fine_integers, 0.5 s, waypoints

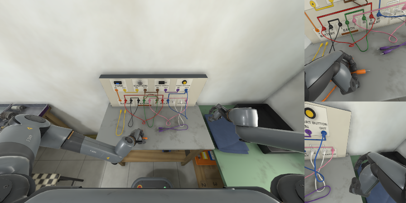R 473 -352 167, 13 34 -93, 82 -57 -10, 11, tips 18 27 107, 26 66 109, 6 44 75, -13 40 67. L 400 67 -3, 0 -39 -92, -97 -21 9, 0, tips 18 -34 106, 25 -56 107, 6 -44 72, -13 -41 65. Base. Head 0 49. Camera 127 0 698, 66 0 -75, 0 -100 0
47259,-35245,16688,-25467,-13011,-3983,1111,1765,2724,10747,2568,6567,10861,560,4404,7499,-1309,4008,6651,39982,6706,-311,21982,-17503,3511,0,1837,-3449,10577,2480,-5596,10725,560,-4359,7230,-1319,-4068,6453,0,0,0,23,8504

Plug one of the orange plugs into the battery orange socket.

47337,-35235,16661,-25467,-13009,-3971,1135,1747,2731,10744,2572,6526,10848,560,4391,7467,-1334,3997,6677,39910,6876,-579,22012,-17470,3461,0,1809,-4402,10348,2379,-4895,10452,560,-4372,6668,-1324,-4074,5934,4,0,2,43,8508
